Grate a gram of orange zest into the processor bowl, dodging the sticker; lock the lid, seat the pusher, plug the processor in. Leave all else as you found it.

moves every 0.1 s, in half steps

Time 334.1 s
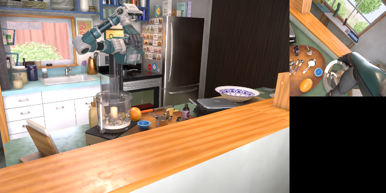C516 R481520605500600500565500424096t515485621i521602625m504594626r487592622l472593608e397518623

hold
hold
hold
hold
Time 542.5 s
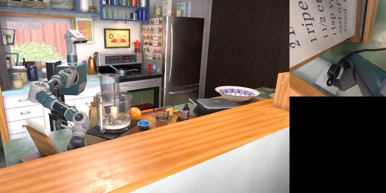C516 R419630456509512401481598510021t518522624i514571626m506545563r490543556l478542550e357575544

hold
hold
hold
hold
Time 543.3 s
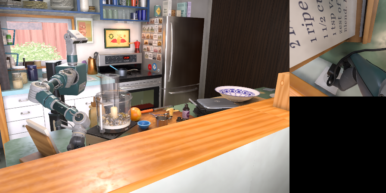C516 R419630456509512401481598510021t518522624i514571626m506545563r490543556l478542550e357575544

hold
hold
hold
hold
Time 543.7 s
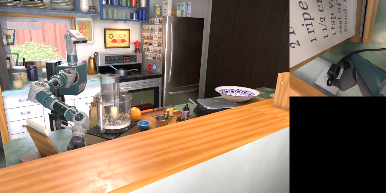C516 R419630456509512401481598510021t518522624i514571625m506545563r490543556l478542550e357575544

hold
hold
hold
hold
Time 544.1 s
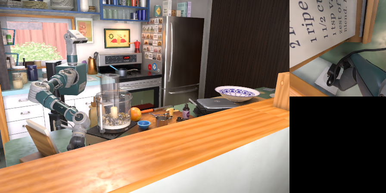C516 R419630456509512401481598510021t518522624i514571625m506545563r490543556l478542550e357575544

hold
hold
hold
hold
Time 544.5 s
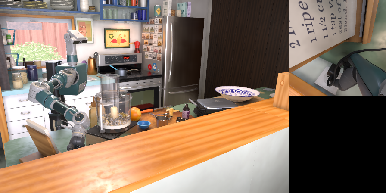C516 R419630456509512401481598510021t518522624i514571626m506545563r490543556l478542550e357575544

hold
hold
hold
hold
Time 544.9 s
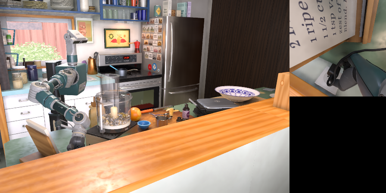C516 R419630456509512401481598510021t518522624i514571626m506545563r490543556l478542550e357575544

hold
hold
hold
hold
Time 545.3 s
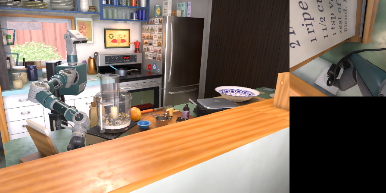C516 R419630456509512401481598510021t518522624i514571626m506545563r490543556l478542550e357575544

hold
hold
hold
hold
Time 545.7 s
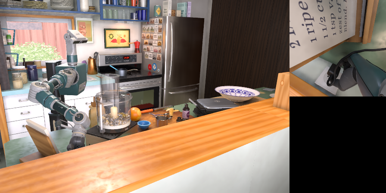C516 R419630456509512401481598510021t518522624i514571625m506545563r490543556l478542550e357575544

hold
hold
hold
hold
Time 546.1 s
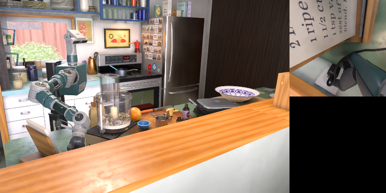C516 R419630456509512401481598510021t518522624i514571625m506545563r490543556l478542550e357575544

hold
hold
hold
hold
